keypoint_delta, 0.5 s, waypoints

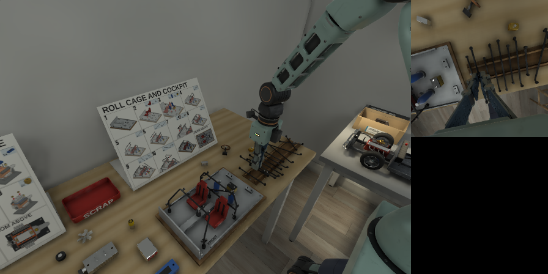R 210 531 580, 0 100 0, 71 0 70, 7. Base. Camera 596, 2 59 81, 100 -4 0

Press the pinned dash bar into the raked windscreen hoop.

R456404459505499504495499495
